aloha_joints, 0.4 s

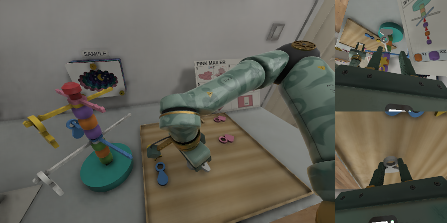R joints 136 41 -110 137 -112 111 -39, 388 -208 64, -2 -29 -96, 100 4 -3, 32. L joints 97 72 -41 121 -92 103 -46, 457 238 235, 22 -61 -77, 94 34 0, 40. Torso joints 151. Base. Head -27 34. Camera 236 -41 399, 73 -38 -57, -46 -89 0
[1.690, 1.263, -0.710, 2.111, -1.614, 1.801, -0.808, 0.37, 2.372, 0.718, -1.924, 2.383, -1.954, 1.945, -0.685, 0.29, 0.151, 0.000, 0.000, 0.000, -0.478, 0.600]

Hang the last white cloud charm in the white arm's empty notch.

[1.693, 1.268, -0.713, 2.107, -1.616, 1.812, -0.824, 0.37, 2.330, 0.882, -1.853, 2.222, -1.847, 1.779, -1.025, 0.00, 0.151, 0.000, 0.000, 0.000, -0.478, 0.601]
